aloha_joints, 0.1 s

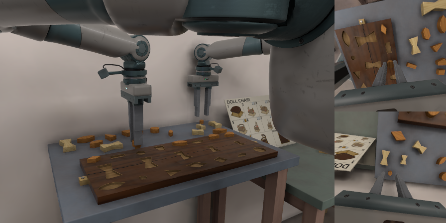R joints 86 23 -96 59 91 -81 37, 769 -203 49, 0 1 -100, 0 100 1, 38. L joints 94 40 -106 115 87 -76 -15, 540 181 62, 0 0 -100, 100 -1 0, 24. Torso joints 642. Base. Camera -144 420 318, 87 -43 -23, -44 -90 0
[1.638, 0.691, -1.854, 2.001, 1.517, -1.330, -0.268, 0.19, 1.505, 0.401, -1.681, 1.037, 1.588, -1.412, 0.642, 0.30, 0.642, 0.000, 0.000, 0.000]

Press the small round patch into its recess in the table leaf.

[1.637, 0.691, -1.853, 2.000, 1.518, -1.330, -0.269, 0.10, 1.505, 0.401, -1.683, 1.039, 1.586, -1.411, 0.644, 0.30, 0.642, 0.000, 0.000, 0.000]
